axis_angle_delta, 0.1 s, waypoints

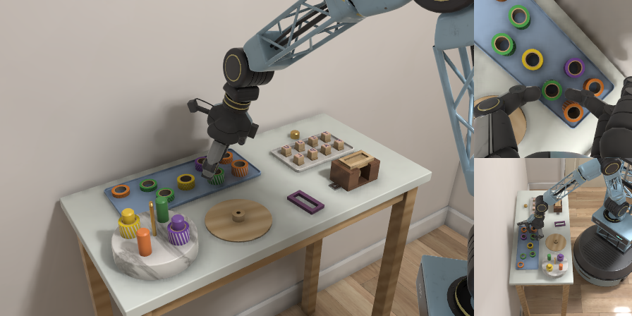R 649 -268 45, 31 -6 -95, -6 -100 4, 41, tips 0 -33 158, 30 125 156, 0 31 161, -30 125 157. Camera 368 702 676, 19 -83 -52, -98 -22 -1

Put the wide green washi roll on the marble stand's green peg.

position: 0.0 0.0 -1.5; rotation: -0.21 -0.42 -0.88 0.3; thumb: 0.0 0.1 0.0; index: 0.0 0.1 0.0; middle: 0.0 0.0 0.0; ring: 0.0 0.0 0.0
